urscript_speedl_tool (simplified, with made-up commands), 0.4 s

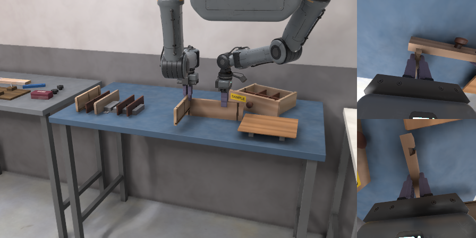R 218 577 1652, 0 100 0, -31 0 -95, 18. L 42 555 1678, 1 100 1, 95 0 -30, 11. Base. Camera 654, 0 37 93, 100 1 0

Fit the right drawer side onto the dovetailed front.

right: speedl(in_tool([0.000, 0.000, 0.000, 0.00, 0.00, 0.00]), a=5)
right: rq_move(255)
left: speedl(in_tool([-0.001, 0.000, 0.090, 0.00, 0.00, 0.00]), a=5)
left: rq_move(255)
set_base([0.000, 0.000, 0.000])
